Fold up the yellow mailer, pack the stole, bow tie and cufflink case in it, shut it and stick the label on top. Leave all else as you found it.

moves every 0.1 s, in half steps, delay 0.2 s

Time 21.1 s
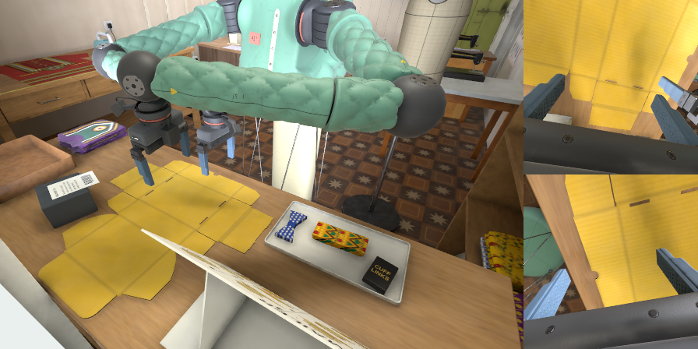C536 R469615419497600496447495415110e372557500 L447591381499600510550492586110e573548376

L494494502496502498500e484490499
L496494502496502498500e486492499
L498496502496502498500e486494499
L498496502498502498500e486496499
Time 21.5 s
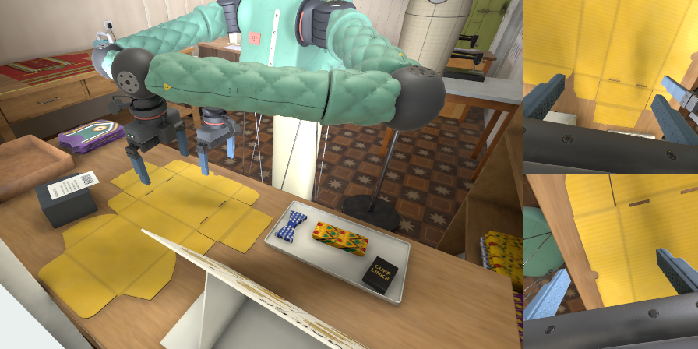C536 R469614419497600496447495415110e372557500 L446590380501600507551494585110e571544375

L496492502498502498500e484494499
Le484496499
L498496502
hold
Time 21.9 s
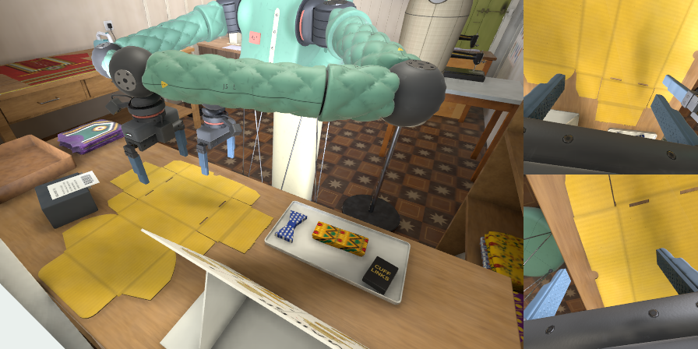C536 R469614419497600496447495415110e372557500 L445590380502600505553494585110e570541375

hold
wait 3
L500494506
L498494508
L498494506
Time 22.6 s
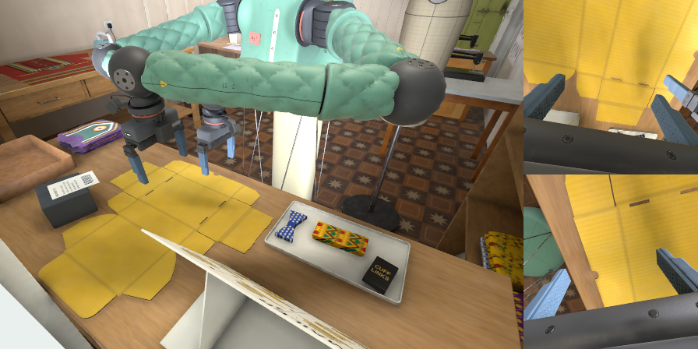C536 R469614419497600496447495415110e372557500 L445590380503600505553494585110e570541375

hold
hold
L489506484
L476516465498500500500
L466524447
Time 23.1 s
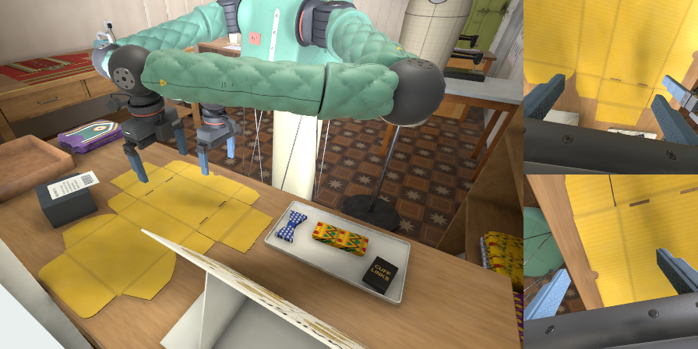C536 R469614419497600496447495415110e372557500 L445590381503600505553494585110e570541375

L459530436
L453534426e438516503
L450538418e428514503
L446538414498502500500e418516506
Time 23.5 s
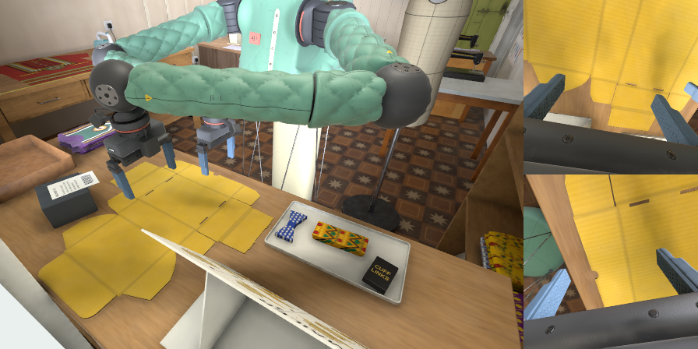C536 R469615419497600496447495415110e372557500 L438595370503600505553494585110e563543375

L444542412e412524510
R500496502 L444538412e404520512
L448536416e407520516
L453534426e405518518
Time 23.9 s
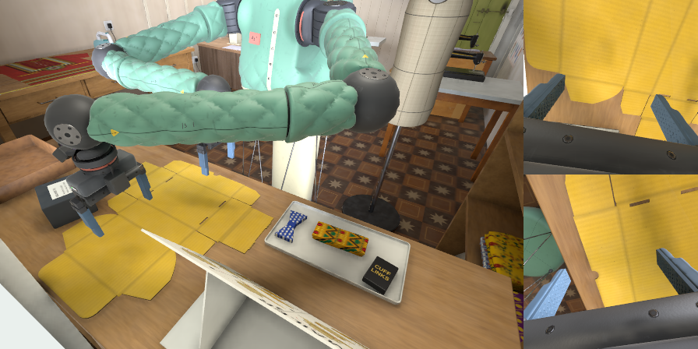C536 R469614419497600496447495415110e372557500 L427604352503600505554494584110e549545376

L459530434
L466524445
L474516459
L485506481
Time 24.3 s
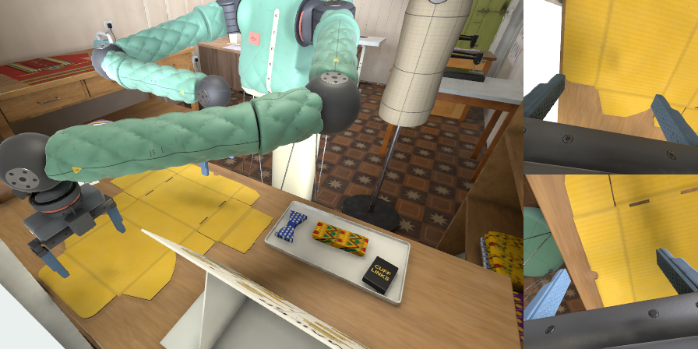C536 R469615419497600496447495415110e373557500 L417612335503600505553494584110e534548379

L496500494
hold
hold
R500518504 L500516504
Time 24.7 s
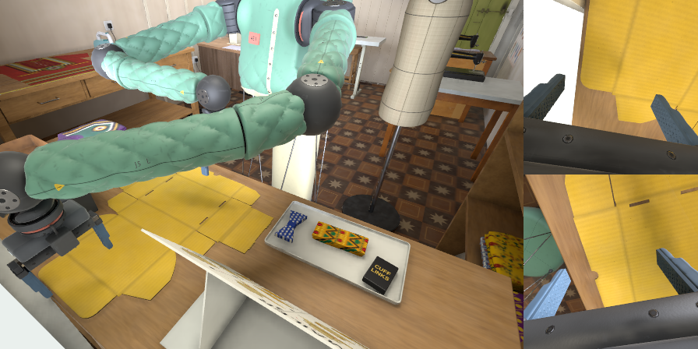C536 R469615419497600496447495415110e373557500 L413615330503600505554495584110e527549381

R500540502498502500500 L498538504
R498556502 L498556504
R498560502 L498558502
R500554504 L502552502498498500500e465526514
